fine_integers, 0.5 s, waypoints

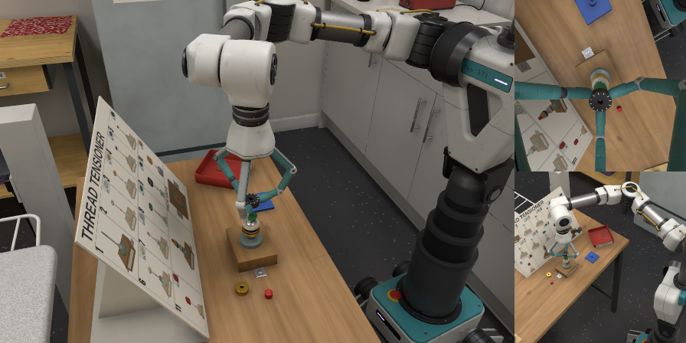R 603 -34 105, 0 0 -100, -37 93 0, 27, tips 0 -19 166, 17 10 166, -17 10 167. Camera 867 518 640, -36 -73 -58, -90 44 1
60297,-3370,10524,5977,-30835,-28,2655,0,-1933,16596,1714,977,16608,-1710,1030,16653

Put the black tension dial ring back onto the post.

60313,-3450,7834,5962,-30808,-47,1183,0,-1421,16328,1038,657,16290,-1085,660,16367
